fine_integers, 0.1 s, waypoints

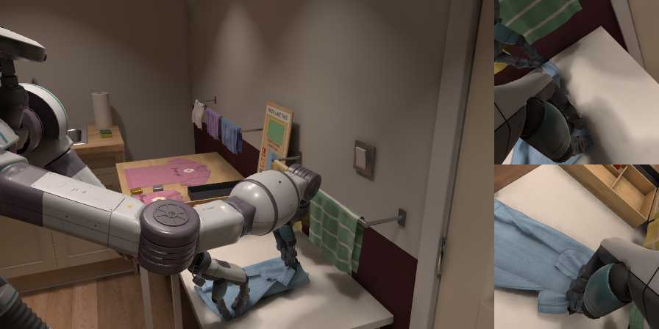R 822 -57 894, 13 -35 -93, -25 89 -37, 0, tips 20 51 153, 31 60 154, 6 64 155. L 636 -166 822, 3 4 -100, -92 -38 -4, 12, tips 21 -41 153, 30 -73 155, 6 -75 154. Base. Camera 564 -1111 1543, 12 94 -31, 99 -13 -1
82219,-5679,89369,-4183,29815,-5666,0,2015,5107,15306,3115,6028,15419,612,6392,15462,63623,-16552,82244,-25722,17218,-24,1241,2126,-4102,15325,2980,-7252,15482,550,-7515,15420,0,0,0

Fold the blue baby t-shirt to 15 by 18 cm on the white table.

82330,-5608,89340,-4186,29821,-5666,0,2470,7935,14068,2809,4197,14555,678,5401,14963,63848,-16380,81844,-25764,17231,-265,0,2102,-4737,15324,2981,-6350,15501,550,-6743,15425,-11,12,-2
